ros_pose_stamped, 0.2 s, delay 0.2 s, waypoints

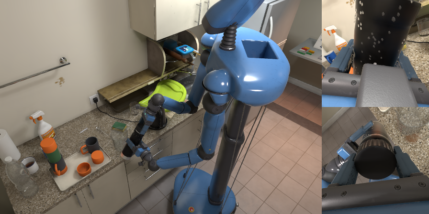R 471 80 1130, 44 30 -84, 38 -92 -13, 70. L 526 103 1040, 70 -71 11, -56 -64 -52, 76. Base. Camera 241 1067 2167, 8 -76 -65, -99 -11 0
right_pose: {position: {x: 0.4715, y: 0.0798, z: 1.1302}, orientation: {x: -0.945, y: -0.169, z: -0.254, w: 0.114}}
right_gripper: {position: 0.0701}
left_pose: {position: {x: 0.5257, y: 0.1035, z: 1.0401}, orientation: {x: 0.522, y: -0.413, z: 0.741, w: 0.089}}
left_gripper: {position: 0.0764}
base: {forward: 0.0000, left: 0.0000, turn_left: 0.000}

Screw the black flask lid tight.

right_pose: {position: {x: 0.4709, y: 0.0797, z: 1.1306}, orientation: {x: -0.946, y: -0.168, z: -0.254, w: 0.114}}
right_gripper: {position: 0.0601}
left_pose: {position: {x: 0.5253, y: 0.1036, z: 1.0409}, orientation: {x: 0.520, y: -0.415, z: 0.741, w: 0.090}}
left_gripper: {position: 0.0666}
base: {forward: -0.0004, left: -0.0004, turn_left: 0.000}
